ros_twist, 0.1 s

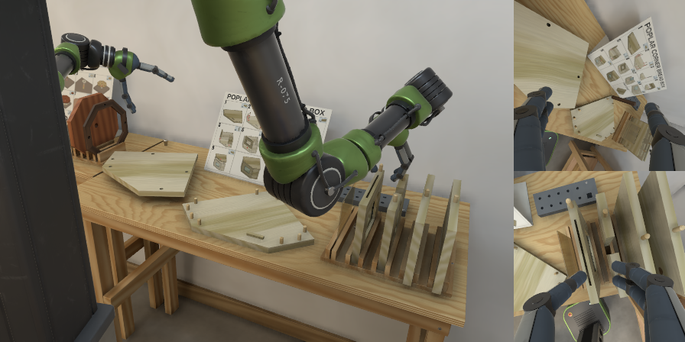R 550 -498 237, 28 -11 -95, -40 -92 -1, 35, tips 0 -27 146, 12 26 147, -12 26 147. L 778 184 320, 39 -48 -78, 26 -76 60, 126, tips 0 75 145, 12 -74 147, -12 -74 147. Base. Camera -421 -355 654, 90 15 -42, 18 -98 2

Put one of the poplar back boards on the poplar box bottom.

right_twist: {linear: {x: 0.024, y: -0.204, z: -0.062}, angular: {x: -0.01, y: 0.07, z: 0.27}}
right_gripper: {position: 0.035}
right_thumb: {thumb_x: 0.000, thumb_y: 0.000, thumb_z: 0.000}
right_index: {index_x: 0.000, index_y: 0.000, index_z: 0.000}
right_middle: {middle_x: 0.000, middle_y: 0.000, middle_z: 0.000}
left_twist: {linear: {x: 0.002, y: -0.004, z: 0.000}, angular: {x: 0.00, y: 0.00, z: 0.00}}
left_gripper: {position: 0.126}
left_thumb: {thumb_x: 0.000, thumb_y: 0.000, thumb_z: 0.000}
left_index: {index_x: 0.000, index_y: 0.000, index_z: 0.000}
left_middle: {middle_x: 0.000, middle_y: 0.000, middle_z: 0.000}
cmd_vel: {linear: {x: 0.000, y: 0.000}, angular: {z: 0.00}}
